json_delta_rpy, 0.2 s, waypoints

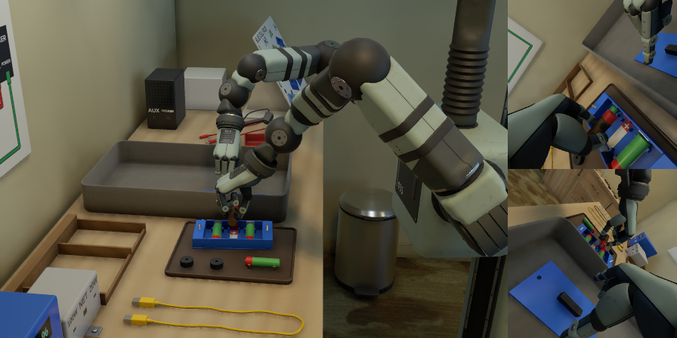R 458 -243 60, 0 0 -100, 21 98 0, 60, tips 12 -10 103, 13 88 104, 5 37 63, -9 34 56. L 457 -66 66, -1 0 -100, -100 7 1, 5, tips 13 -27 104, 13 -51 105, 5 -38 53, -8 -36 47. Base. Camera 470 987 630, -5 -91 -40, -100 5 1

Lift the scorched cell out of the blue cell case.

{"right": {"position": {"x": 0.2, "y": 1.3, "z": 18.3}, "grip": 0.63, "thumb": {"thumb_x": 0.5, "thumb_y": 6.1, "thumb_z": 1.0}, "index": {"index_x": 0.0, "index_y": -10.9, "index_z": 1.1}, "middle": {"middle_x": 0.0, "middle_y": 0.0, "middle_z": -0.6}, "ring": {"ring_x": 0.0, "ring_y": 0.0, "ring_z": 0.1}}, "left": {"position": {"x": -0.8, "y": 6.8, "z": 17.1}, "rotation": {"roll": 0.1, "pitch": 0.1, "yaw": -1.0}, "grip": 0.00, "thumb": {"thumb_x": 1.5, "thumb_y": -15.6, "thumb_z": -5.3}, "index": {"index_x": 2.2, "index_y": 13.6, "index_z": -5.1}, "middle": {"middle_x": 0.0, "middle_y": 0.0, "middle_z": -0.1}, "ring": {"ring_x": 0.0, "ring_y": 0.0, "ring_z": -0.1}}}
